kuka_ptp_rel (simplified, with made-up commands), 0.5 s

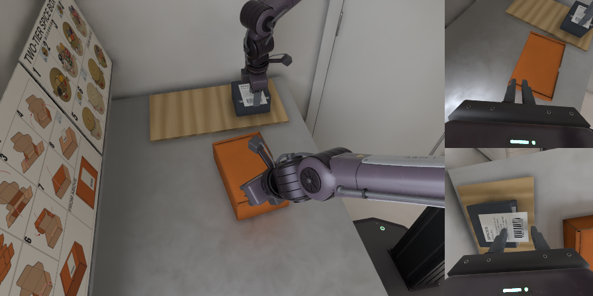R joints 86 59 -106 85 -74 -7 117, 489 -408 970, 0 -14 -99, 2 99 -14, 50. L joints 104 17 -135 86 -12 9 -77, 585 -32 1023, 26 -55 -80, -91 -42 0, 12. Torso joints 866. Base. Camera 693 387 1653, -7 -65 -75, -99 16 -5

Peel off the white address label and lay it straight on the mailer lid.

R: PTP_REL {A1 -1.34, A2 -0.07, A3 -0.19, A4 -1.62, A5 1.60, A6 -0.06, A7 -1.45}
